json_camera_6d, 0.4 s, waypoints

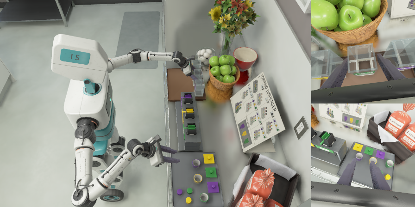R 99 267 1230, 73 29 62, 21 77 -60, 41. L 311 -190 1774, 65 46 61, 1 79 -61, 85. Base. Camera 2283, -4 -61 -79
{"right": {"position": [0.099, 0.267, 1.230], "rotation": [0.653, -0.572, -0.497, 0.212, 0.767, -0.605], "gripper": 0.041}, "left": {"position": [0.311, -0.190, 1.774], "rotation": [0.762, -0.403, -0.506, 0.012, 0.790, -0.613], "gripper": 0.085}, "base": [0.000, 0.000, 0.000]}

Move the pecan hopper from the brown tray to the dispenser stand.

{"right": {"position": [0.099, 0.268, 1.230], "rotation": [0.653, -0.572, -0.497, 0.212, 0.767, -0.605], "gripper": 0.041}, "left": {"position": [0.311, -0.190, 1.774], "rotation": [0.762, -0.404, -0.506, 0.012, 0.790, -0.613], "gripper": 0.055}, "base": [0.000, 0.000, 0.000]}
